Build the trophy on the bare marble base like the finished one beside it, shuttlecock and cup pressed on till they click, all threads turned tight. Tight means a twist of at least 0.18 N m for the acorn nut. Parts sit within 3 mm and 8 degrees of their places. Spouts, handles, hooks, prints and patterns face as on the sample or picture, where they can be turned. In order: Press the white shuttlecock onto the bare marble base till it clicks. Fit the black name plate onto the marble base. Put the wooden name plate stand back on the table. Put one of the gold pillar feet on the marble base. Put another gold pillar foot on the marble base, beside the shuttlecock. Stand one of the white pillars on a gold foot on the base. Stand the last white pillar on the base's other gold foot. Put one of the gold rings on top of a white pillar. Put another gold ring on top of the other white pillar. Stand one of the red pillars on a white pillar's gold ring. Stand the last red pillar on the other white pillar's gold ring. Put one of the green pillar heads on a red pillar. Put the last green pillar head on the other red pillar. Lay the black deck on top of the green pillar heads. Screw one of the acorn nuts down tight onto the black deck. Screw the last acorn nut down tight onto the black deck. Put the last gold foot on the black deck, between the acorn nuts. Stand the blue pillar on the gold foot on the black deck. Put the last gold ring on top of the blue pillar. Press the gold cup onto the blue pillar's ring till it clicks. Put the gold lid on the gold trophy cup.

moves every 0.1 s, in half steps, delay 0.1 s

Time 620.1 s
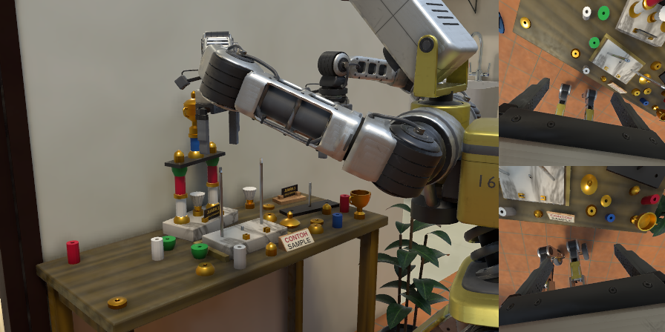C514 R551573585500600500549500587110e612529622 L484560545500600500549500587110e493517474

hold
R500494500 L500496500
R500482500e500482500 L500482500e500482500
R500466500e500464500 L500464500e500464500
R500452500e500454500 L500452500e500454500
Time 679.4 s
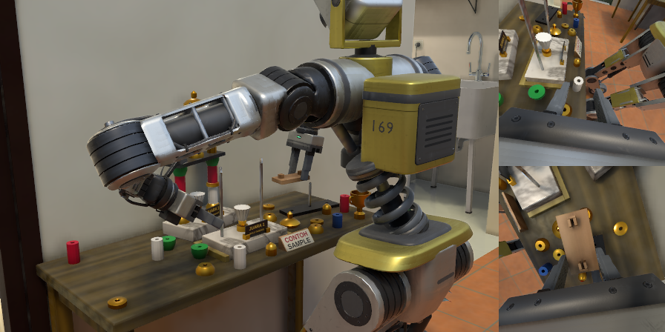C514 R534602638480597487448501585049e616554628 L480600537568557546556500417044e454541445

R504512607502504499500
R503522606502504499500
R504532603
R504546591
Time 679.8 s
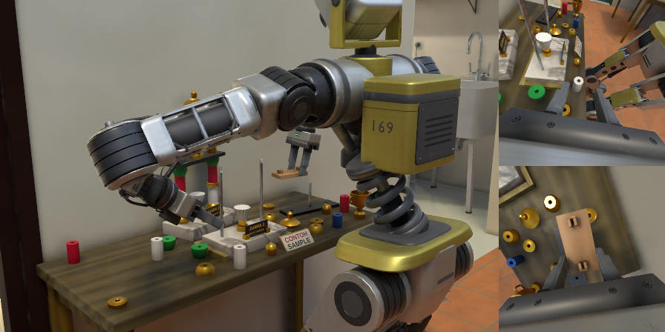C514 R535605660479597487450501586049e610553630 L480600537568557546556500417044e454541445

R503562575502502499500
R503574555
R503578536503502501500
R501566518
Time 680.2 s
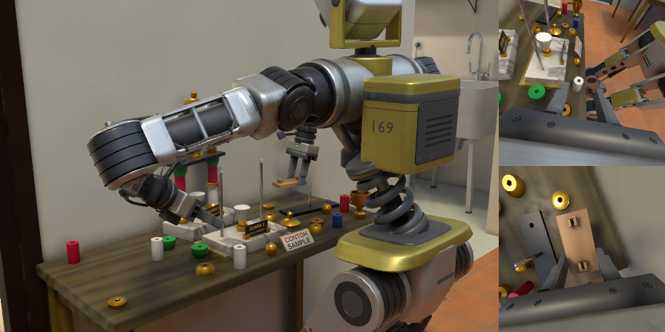C514 R536616674479597487450501587049e598556630 L480600537568557546556500417044e454541445

R500548507
R498526501
hold
hold
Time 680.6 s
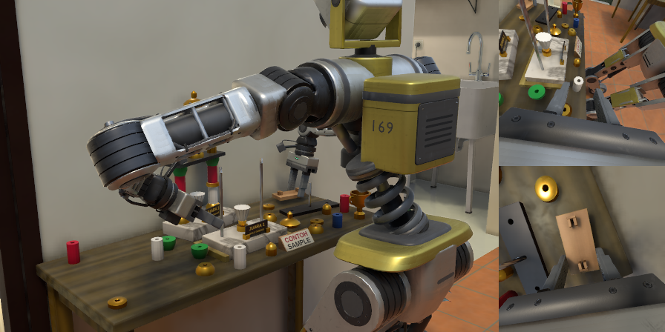C514 R536627677479597488451500587049e593559629 L480600537568557546556500417044e454541445

hold
R500506500
R500512500
R500514500
R500510500
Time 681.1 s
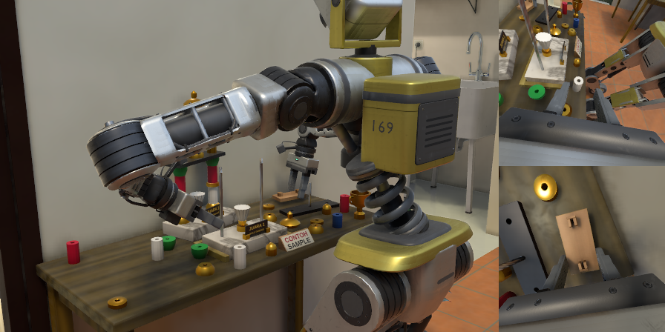C514 R536628677479597488451500587049e592559628 L480600537568557546556500417044e454541445

R500508500
R500506500500500500515
hold
hold
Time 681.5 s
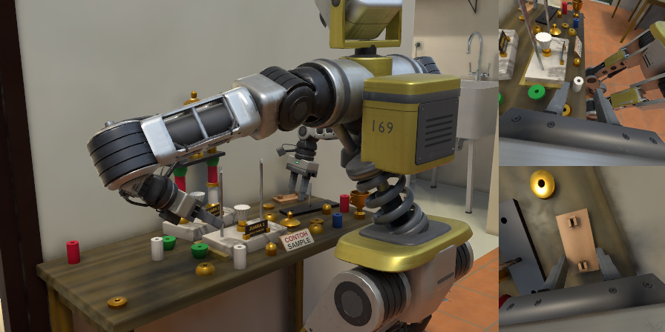C514 R536630677479597488451500587051e592560628 L480600537568557546556500417044e454541445

R500500500
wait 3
R507486496 L497516502499500503500
R515468491500502500500 L491534505497502507514
R528450485498506501500e568482508 L487552510492504510500
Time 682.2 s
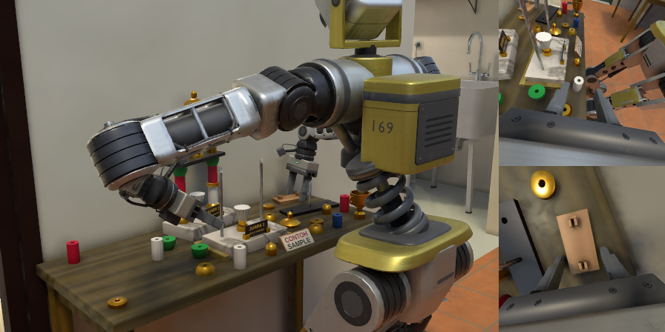C514 R537629676479597488451500587064e593560628 L480601537567558546556500417044e454542446

R537436475497512502500 L482566513491506512500e494544532
R546428465498520504500 L483574515490506515500e492542537
R552426454497528507500 L485570514490506515500e496540535
R553434452497534507500 L489554509493504511500
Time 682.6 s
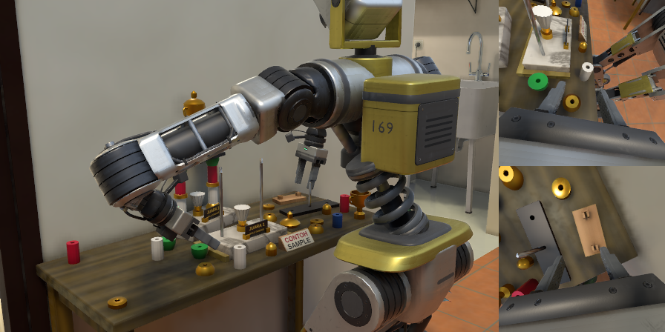C514 R544617671476597490459499591064e610555629 L477614540564566540553500415058e453551452

R547444450497538507500 L493538504497502507500
R547448446495538508500 L498520501
R547448443496538509500
R549448438499538510500 L500500500
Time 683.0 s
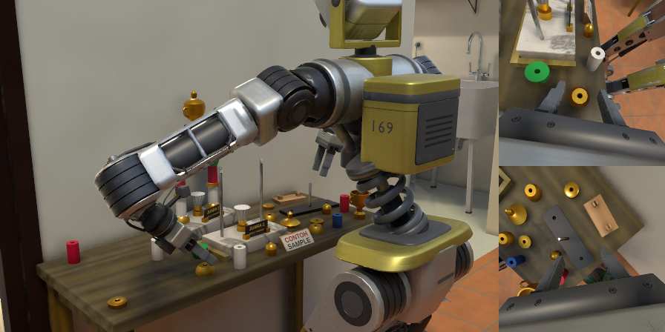C514 R553605662470595495481499598064e632547624 L475623541561570536551500414058e453556456

R548446433499538510500
R544448434499536510500
R539452437499536510500
R537456438500534507500
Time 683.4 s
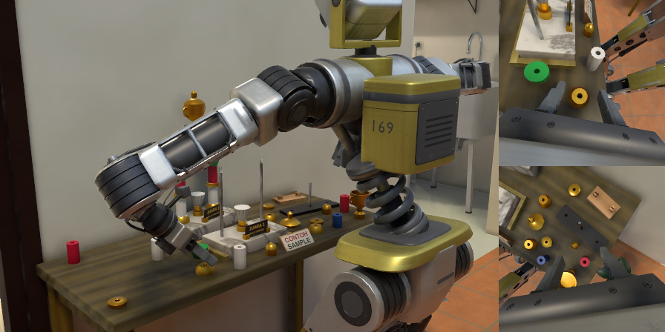C514 R565593647463593505512499599064e649526614 L475623541561571536551500414058e453556456

R535458439500528507500e531412439
R527468448500518504500
R518478464499510503500
R510490482
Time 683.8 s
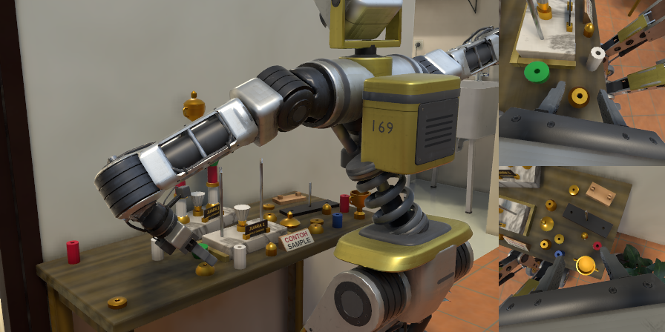C514 R571585635460591513531500595064e656507602 L475623541561571536551500414058e453556456

hold
hold
hold
hold
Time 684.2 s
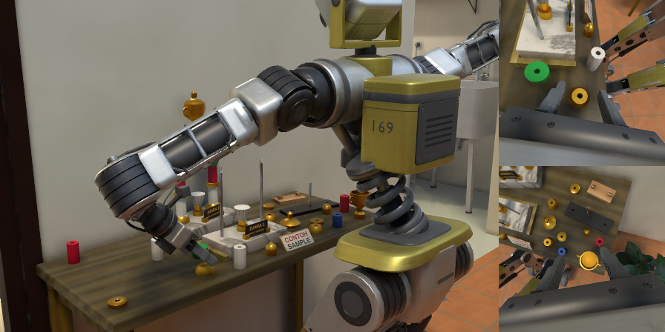C514 R573583632460591514534500594064e657505600 L475623541561571536551500414058e453556456

L499510498
L499520498
L500526500
L500524500
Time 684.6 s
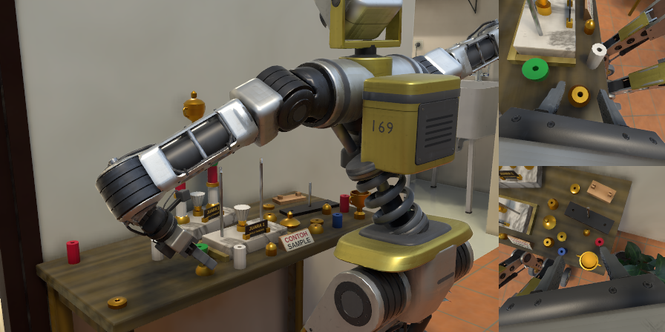C514 R573583632460591514534500594064e657505600 L475625541561571536551500414058e454557456

L500520500
L500514500
L500508500
hold
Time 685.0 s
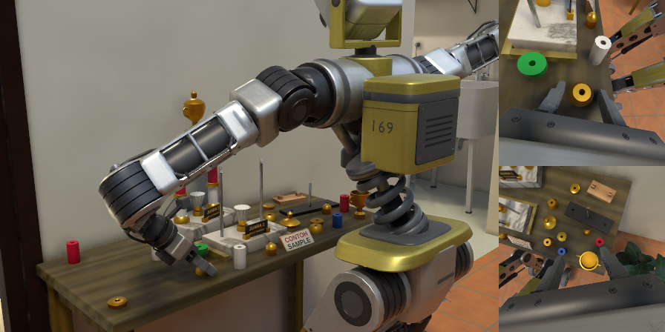C514 R573583632460591514534500594064e657505600 L475629541561571536551500414058e454559457

hold
L500500500500500500476
hold
hold
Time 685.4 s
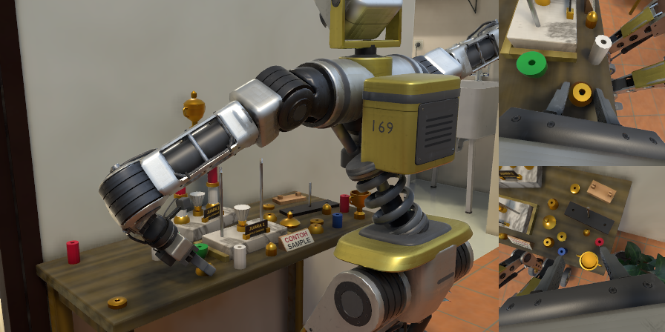C514 R573583632460591514534500594064e657505600 L475629541561571536551500414042e454559457

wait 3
L501482502
L502462503
L501438506
L501420513
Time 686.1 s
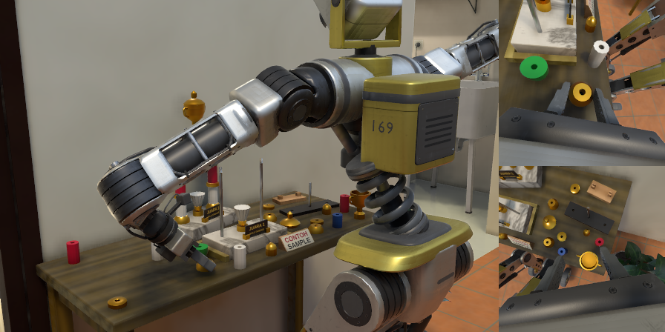C514 R573583632460591514534500594064e657505600 L475627541561571536551500414042e454558456

L504408521
L508404528
L508402533
L510402536
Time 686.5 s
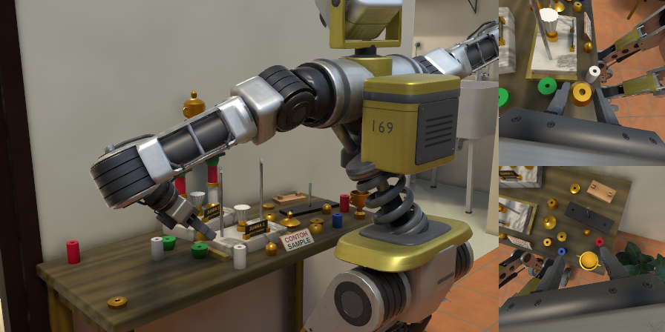C514 R573583632460591514534500594064e657505600 L476607545560571536551500414042e451552456

L512404539
L513406544e480492540
L512408547
L512414551
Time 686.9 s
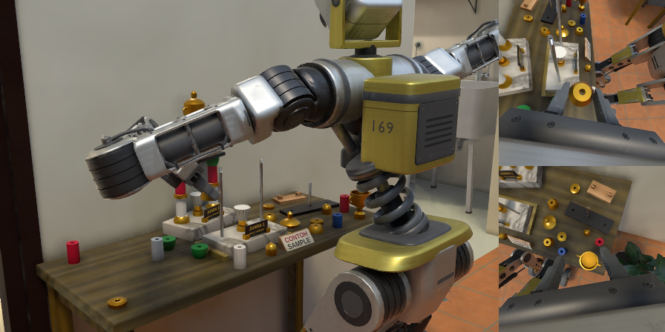C514 R573583632460591514534500594064e657505600 L479586554561571536551500414042e448549462

L513430556
L513450560
L515474559
L513496553
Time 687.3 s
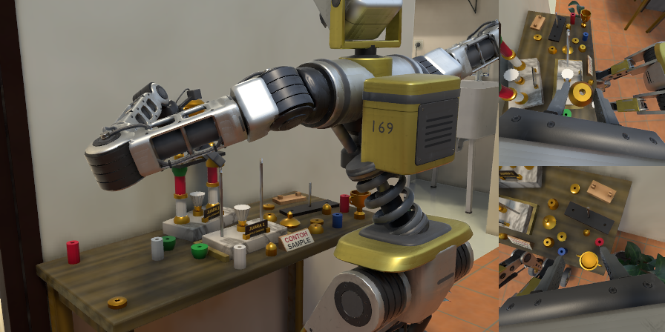C514 R573583632460591514534500594064e657505600 L481571565561571536551500414042e444550476

L508514537
L505522523
L502516511
L499508503
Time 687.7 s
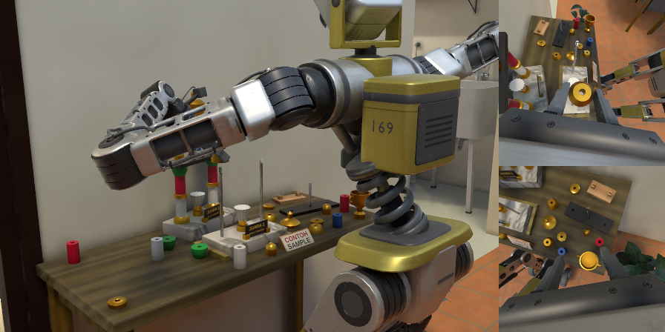C514 R573583632460591514534500594064e657505600 L483572574561570536551500414042e444553484

hold
hold
L499506498
L501512497
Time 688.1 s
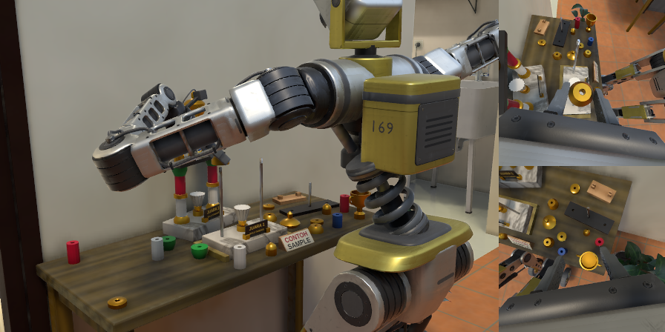C514 R573583632460591514534500594064e657505600 L483573574561571536551500414042e444553485

L499514498
L500516500
L500522500
L500530500
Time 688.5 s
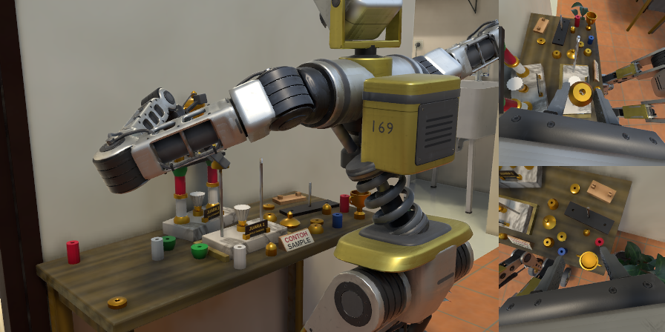C514 R573583632460591514534500594064e657505600 L483576574561571536551500414042e445554484

L500544500
L500558500
L500574500e510518494
L500584500
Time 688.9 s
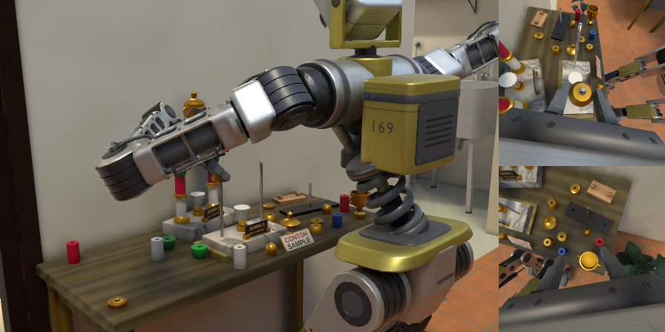C514 R573583632460591514534500594064e657505600 L483585574561570536551500414042e446558483

L500588500
L500590500
L499586498
L499578498
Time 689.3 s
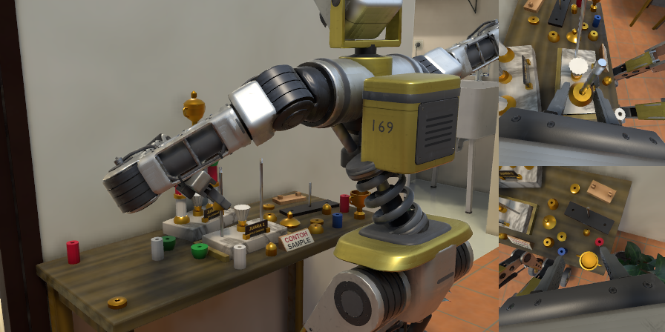C514 R573583632460591514534500594064e657505600 L483604574561570536551500414042e450563482

L500560500
L500544500
L500528500
L500518500
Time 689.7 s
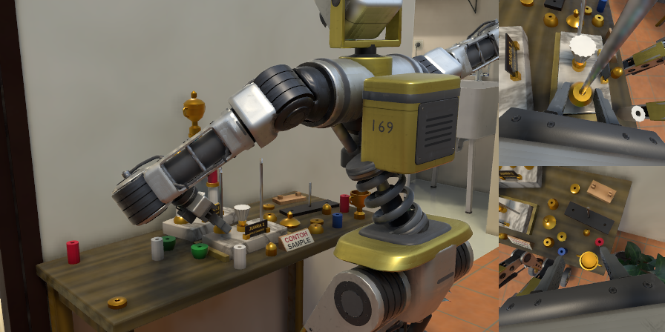C514 R573583632460591514534500594064e657505600 L483618574561570536551500414042e453569482

L500512500
L500508500500500500514
L500504500
hold
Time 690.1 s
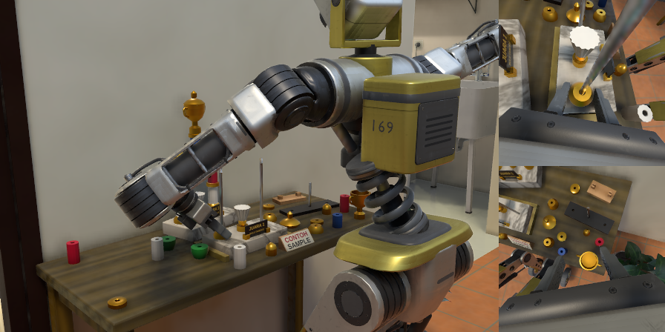C514 R573583632460591514534500594064e657505600 L483621574561570536551500414044e454570483

hold
hold
hold
hold
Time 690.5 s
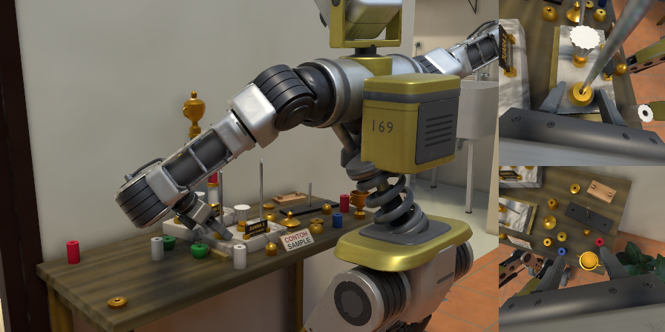C514 R573583632460591514534500594064e657505600 L483621574561570536551500414056e454570483

hold
hold
hold
hold
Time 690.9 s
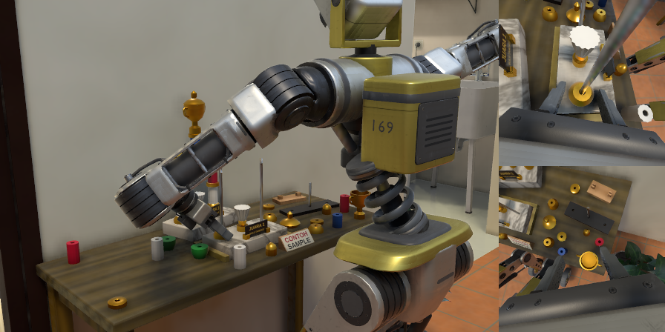C514 R573583632460591514534500594064e657505600 L483621574561571536551500414056e454570483

hold
hold
hold
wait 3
R484504508500498500500 L491492489498494501500
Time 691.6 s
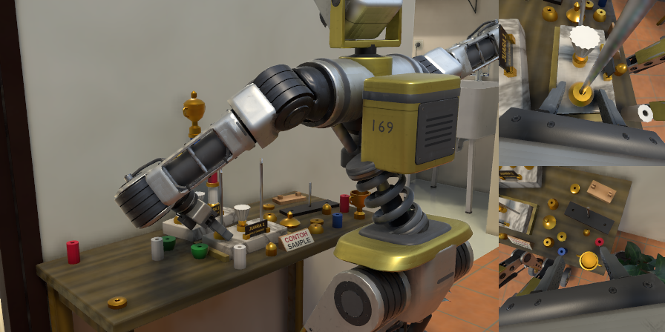C514 R573583632460591514534500594064e657505600 L483621574561571536551500414056e454570483

R464510515501496502500 L481482476498488504500
R444526513501490506500 L470474467496480505500
R430540508503484510500 L465468458494472506500
R418552500504478514500 L462466453495466508500
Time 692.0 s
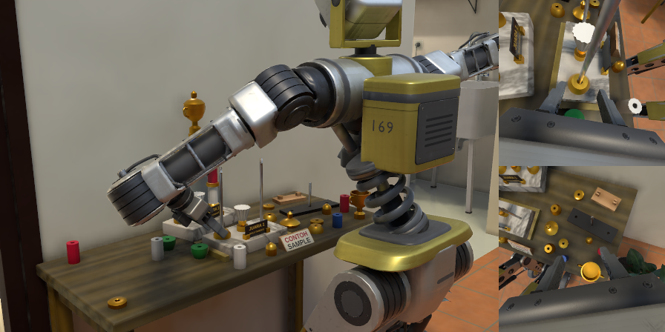C514 R564587634457589512528500596064e655512606 L479617568554573541561500420056e452566476

R413558492502476515494 L463464450494464509500
R413562487502476515500 L463464450492464507500
R413562487503478517500 L461464451491464505500
R413558487503478517500 L459464448491464505500
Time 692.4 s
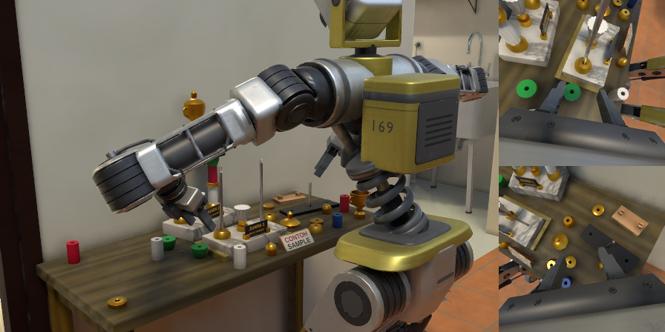C514 R546599632446584505511501599058e646534617 L471609558538578550579500439056e451556461

R412556486502478515500 L458464446491464505500
R410556487500478516500 L458464446490464503500
R410556487500478516500 L459464448490464503500
R418552489499478514500 L461464447490464503500
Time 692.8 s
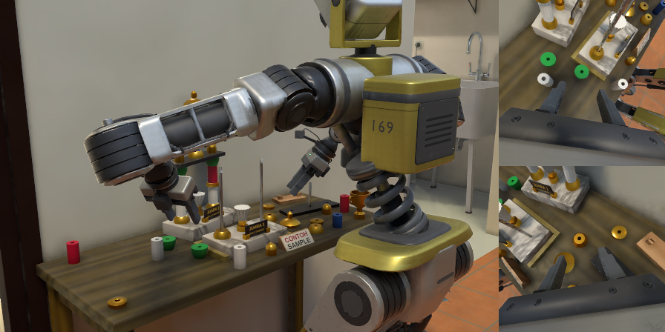C514 R527612630436577496495500600058e634553620 L461601546521583552593500463056e452541448

R428548490498482513500 L460464445489464502500
R449540493499488510500 L461464447489462502500
R470532497499492505500 L463466447491462501500
R488518500 L466466448491464501500e530440472
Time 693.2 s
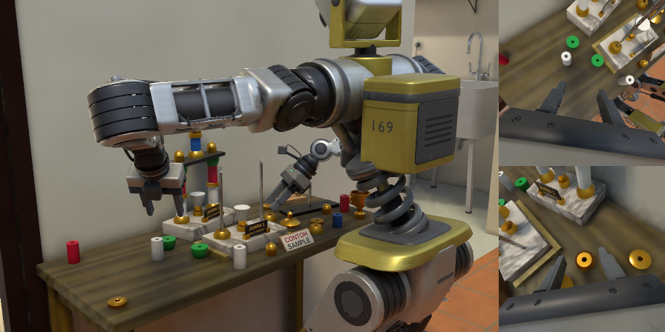C514 R513621628431571487482500598058e621566620 L453593535505587550599500490056e456525440

L468466447490464499500e535448472
L474468450492468498500
L484470454492472498500
R500498500 L495474461495480499500
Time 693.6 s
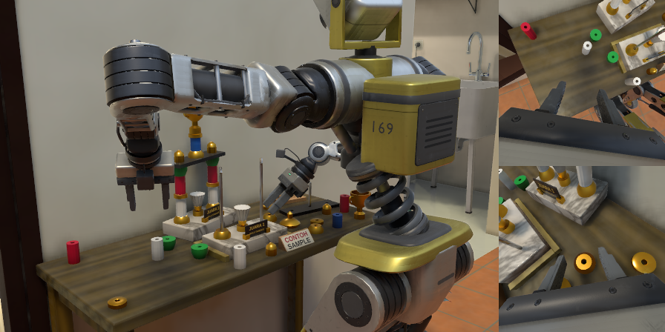C514 R512623628431571487482501598058e619567620 L447586524493590544599500515056e464513434

L504480467497488499500
L505490481
L501496495
hold
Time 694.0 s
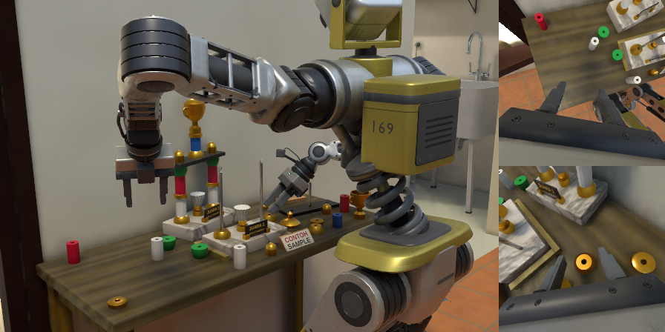C514 R512623628431571487482501598058e619567620 L447583518490590541597500523056e470505431

hold
R500510500
R500520500
R500526500
R500526500
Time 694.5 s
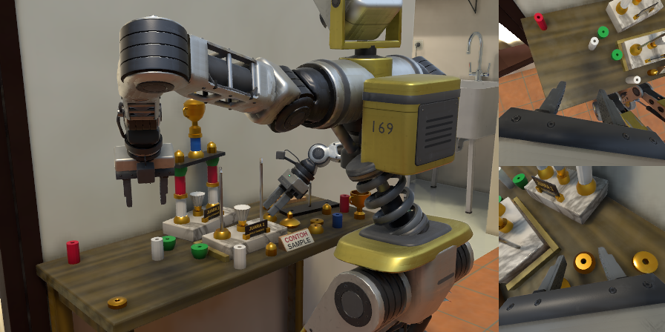C514 R512625628431571487482501598058e618568620 L447583518491591541597500523056e470505431

R502520499
R500514500
R500506500
R500502500
